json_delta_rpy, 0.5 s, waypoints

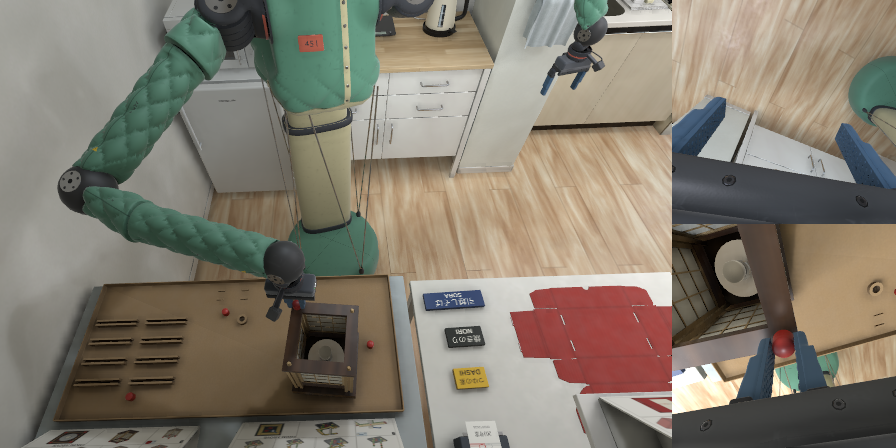R 702 -223 283, 0 0 -100, -32 -95 0, 21. L 149 848 316, 0 0 -100, 0 -100 0, 110. Base. Camera 1086 -187 1146, -56 11 -82, 24 97 -3

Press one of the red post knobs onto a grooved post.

{"right": {"position": {"x": 0.2, "y": 0.2, "z": -7.7}, "grip": 0.00}, "left": {"position": {"x": 0.1, "y": 0.1, "z": -0.1}}}
